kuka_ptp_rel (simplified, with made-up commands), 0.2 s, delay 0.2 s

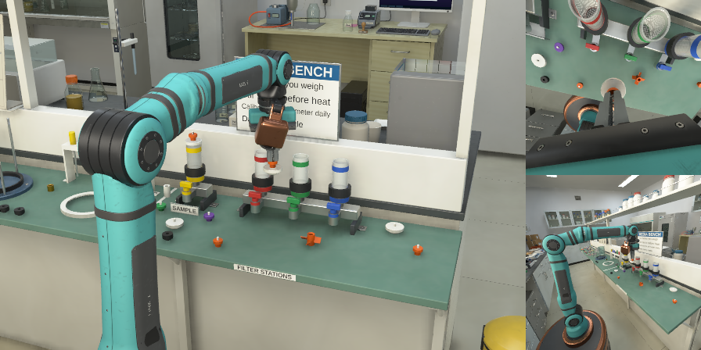R joints 9 -2 95 0 87 145, 631 -87 228, 0 -1 -100, 44 -90 0, 5. Camera -781 -561 796, 87 31 -38, 33 -94 -1

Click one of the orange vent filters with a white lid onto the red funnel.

PTP_REL {A1 -2.17, A2 3.89, A3 -6.11, A4 -0.24, A5 2.40, A6 -5.66}
GRIP(0.0)
